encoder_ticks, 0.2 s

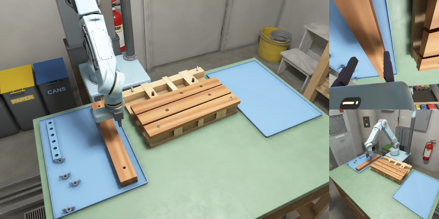R joints 17 29 13 106 -23 54 -14, 541 -61 90, 0 0 -100, 0 100 0, 64. Torso joints 488. Base. Camera 1234 -187 821, -66 30 -69, 41 91 0
2238,2372,2192,3252,1792,2665,1889,64,488,0,0,2048

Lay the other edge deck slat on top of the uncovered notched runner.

2238,2386,2188,3264,1795,2632,1897,64,488,0,0,2048
